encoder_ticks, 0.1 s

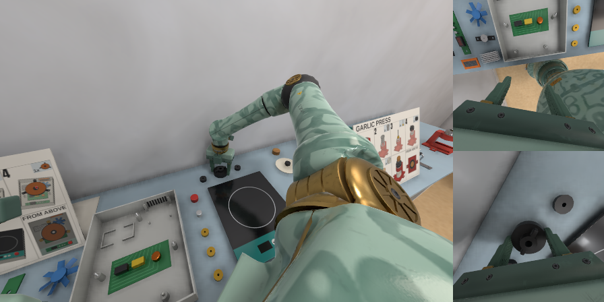R joints -51 113 26 94 118 -62 106, 443 -483 15, 1 1 -100, -96 -29 -1, 64. L joints 125 20 -89 127 147 -101 82, 301 37 250, 0 0 -100, -82 -58 0, 70. Torso joints 288. Base. Head -56 37. Camera 135 -72 517, 44 -66 -61, -83 -56 0
1466,3331,2348,3115,3388,1340,3258,64,3470,2276,1035,3488,3715,901,2976,70,288,0,0,2048,1410,2471

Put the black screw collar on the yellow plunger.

1516,3319,2335,3135,3398,1300,3277,58,3470,2276,1036,3489,3715,902,2976,70,288,0,0,2048,1410,2471
